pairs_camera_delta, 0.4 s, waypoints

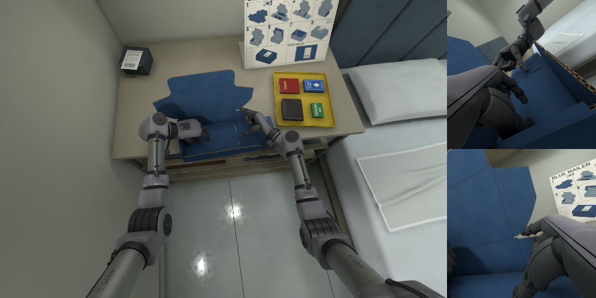R 69 -112 820, -88 0 48, -1 -100 -1, 75, tips 2 -13 120, 26 110 122, 5 44 74, -11 40 66, -27 37 60. L -90 -40 823, 32 26 91, -91 36 21, 12, tips 17 -29 124, 22 -69 126, 5 -43 74, -11 -40 66, -27 -38 59. Base. Head -9 69. Camera 1576, 0 -36 -93

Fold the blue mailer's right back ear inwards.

R: position x=+30 y=-11 z=-14 rotation rx=-14.6 ry=+3.6 rz=-6.3 grip=-3 thumb thumb_x=+13 thumb_y=+0 thumb_z=+3 index index_x=-1 index_y=-5 index_z=+2 middle middle_x=+0 middle_y=+0 middle_z=+0 ring ring_x=+0 ring_y=+0 ring_z=+0 little little_x=+0 little_y=+0 little_z=+0 | L: position x=+4 y=+6 z=+9 rotation rx=-0.1 ry=+0.4 rz=+0.0 grip=+17 thumb thumb_x=-7 thumb_y=+17 thumb_z=+1 index index_x=+0 index_y=-1 index_z=+0 middle middle_x=+0 middle_y=+0 middle_z=+0 ring ring_x=+0 ring_y=+0 ring_z=-1 little little_x=+0 little_y=+0 little_z=+0 | base forward=+0 left=+0 turn_left=+0.0 | head pan=+0.1 tilt=+0.0
